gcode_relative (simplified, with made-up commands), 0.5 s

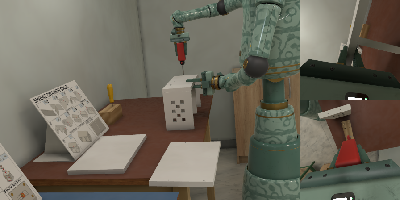R 447 -423 1104, -1 0 -100, 100 -7 -1, 42. L 394 -11 992, 95 -30 0, 0 -2 -100, 17. Base. Camera 302 1728 1297, 16 -96 -21, -98 -14 -11

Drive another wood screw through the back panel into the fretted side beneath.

T1 G91 G1 X-0.7 Y-23.0 Z-73.3 A0.0 B0.0 C0.0 S31.8
T2 G91 G1 X0.0 Y0.0 Z0.0 A0.0 B0.0 C0.0 S0.0
